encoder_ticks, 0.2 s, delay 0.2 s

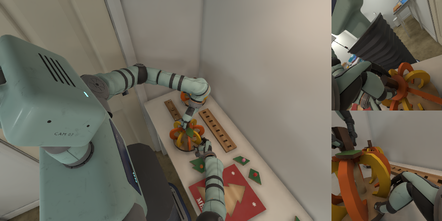R joints 38 7 -71 50 135 -18 -25, 388 131 30, -34 72 -61, 90 44 1, 27, tips 13 12 104, 13 67 105, 6 37 62. L joints 43 46 -53 89 135 -114 -66, 359 193 160, 0 1 -100, 84 55 1, 27, tips 13 -20 104, 20 -59 105, 5 -60 105. Torso joints 417. Base. Camera 132 -233 936, 17 57 -80, 91 -41 -10
2482,2128,1236,2615,3579,1849,1758,27,13,12,104,13,67,105,6,37,62,2540,2573,1440,3060,3584,755,1298,27,13,-20,104,20,-59,105,5,-60,105,417,0,0,2048

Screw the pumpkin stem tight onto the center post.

2480,2123,1237,2604,3578,1846,1754,31,6,11,103,10,70,104,6,37,61,2345,2670,1589,3241,3305,1163,1640,32,13,-17,104,19,-61,105,5,-61,105,415,0,0,2048
